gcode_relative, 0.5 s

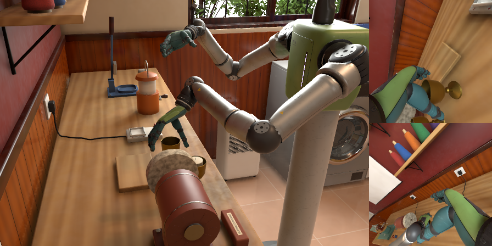R 544 -120 372, -6 97 -24, 100 5 -7, 96, tips 15 -12 123, 21 106 124, 4 106 125, -13 107 122, -28 104 102. L 595 161 95, -6 48 -87, -99 -14 -1, 96, tips 15 12 123, 21 -106 124, 4 -106 125, -13 -107 122, -28 -104 103. Camera 621 1137 642, -7 -90 -43, -100 8 0

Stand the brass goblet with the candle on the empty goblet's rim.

T2 G91 G1 X-13.3 Y-2.1 Z46.8 A-4.0 B-4.0 C2.9 S96.0
